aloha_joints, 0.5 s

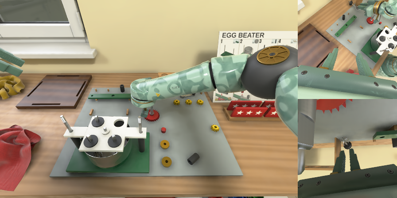R joints 111 0 -123 78 -159 79 77, 688 -9 902, 83 -12 -54, 3 99 -17, 13. L joints 98 70 -58 89 146 -108 -3, 540 366 1089, 30 -53 -79, -87 -48 0, 50. Torso joints 239. Base. Head 0 42. Camera 193 0 1280, 74 0 -67, 0 -100 0
[1.703, 1.225, -1.006, 1.556, 2.555, -1.878, -0.052, 0.45, 1.939, -0.001, -2.141, 1.369, -2.783, 1.370, 1.349, 0.12, 0.239, 0.000, 0.000, 0.000, 0.001, 0.732]

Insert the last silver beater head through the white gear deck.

[1.703, 1.225, -1.006, 1.556, 2.555, -1.878, -0.051, 0.45, 1.852, -0.019, -2.125, 1.188, -2.780, 1.256, 1.315, 0.12, 0.239, 0.000, 0.000, 0.000, 0.001, 0.732]
